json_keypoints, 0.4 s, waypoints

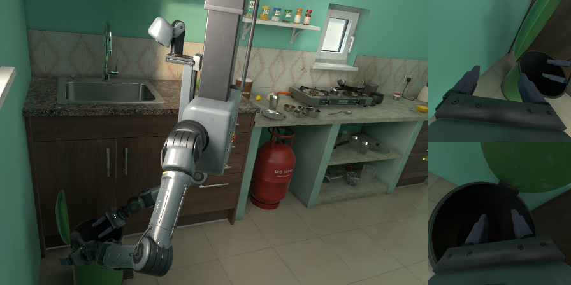R 476 9 371, 68 46 -58, 74 -44 51, 51. L 448 260 461, 75 -34 -57, -38 -92 6, 83. Base. Camera -170 1155 1481, 11 -90 -41, -97 -18 13
{"right": {"points": [395.0, -46.6, 440.2, 449.8, 24.4, 352.9, 502.3, -7.2, 389.2]}, "left": {"points": [358.1, 300.8, 529.3, 428.1, 212.0, 463.8, 467.1, 307.5, 457.5]}, "base": [0.0, 0.0, 0.000]}

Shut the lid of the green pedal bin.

{"right": {"points": [394.4, -45.9, 440.0, 446.0, 27.1, 350.7, 504.7, -8.2, 391.2]}, "left": {"points": [358.3, 301.9, 529.7, 428.4, 213.3, 464.1, 467.3, 308.8, 457.9]}, "base": [-0.1, -0.1, 0.000]}
